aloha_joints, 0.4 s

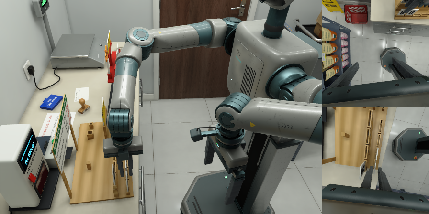R joints 96 -5 -111 70 -77 72 -9, 624 134 115, 0 0 -100, -99 14 0, 20. L joints -18 122 23 138 112 -69 55, 385 354 284, 0 0 -100, 0 -100 0, 128. Torso joints 821. Base. Camera 674 746 937, -21 -73 -64, -96 27 1
[-0.320, 2.125, 0.406, 2.405, 1.960, -1.212, 0.966, 1.00, 1.680, -0.095, -1.933, 1.228, -1.336, 1.256, -0.163, 0.16, 0.821, 0.000, 0.000, 0.000]

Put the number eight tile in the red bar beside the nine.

[-0.320, 2.125, 0.406, 2.405, 1.960, -1.212, 0.966, 1.00, 1.636, -0.108, -1.953, 1.200, -1.362, 1.230, -0.179, 0.16, 0.821, 0.000, 0.000, 0.000]
